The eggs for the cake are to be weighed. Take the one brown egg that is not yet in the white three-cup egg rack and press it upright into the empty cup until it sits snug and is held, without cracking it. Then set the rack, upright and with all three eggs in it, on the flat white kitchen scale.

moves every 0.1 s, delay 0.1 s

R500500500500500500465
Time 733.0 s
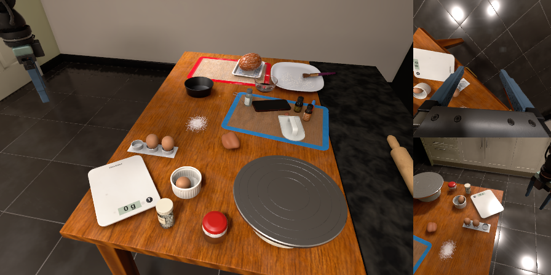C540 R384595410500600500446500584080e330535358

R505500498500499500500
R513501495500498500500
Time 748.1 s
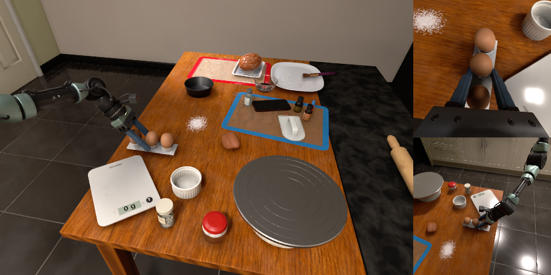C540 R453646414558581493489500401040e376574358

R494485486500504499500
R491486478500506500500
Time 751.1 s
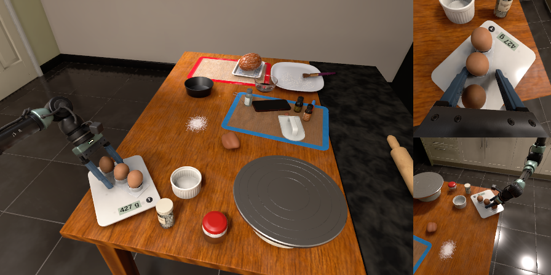C540 R436646374553581474456500410060e365590326

hold
R499494500
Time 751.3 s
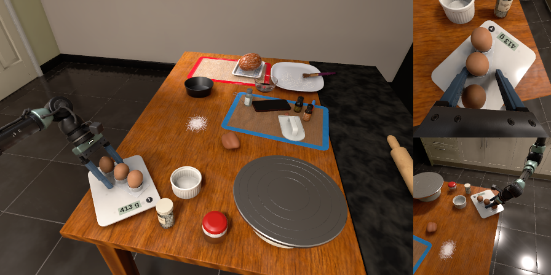C540 R436646374553581474456500410060e365590326

R498487501
R498479501
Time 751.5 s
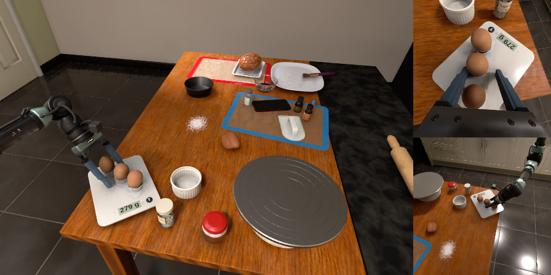C540 R436644375553581474456500410060e365590325

R498472501
R497465501
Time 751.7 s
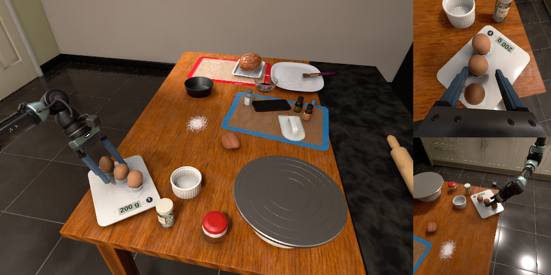C540 R436639375553581474456500410060e365590325

R497461502
R497463502e496498510
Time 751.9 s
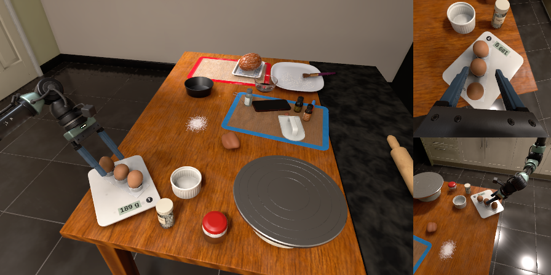C540 R435631375553581474456500410060e365590326

R497469501
R497477501
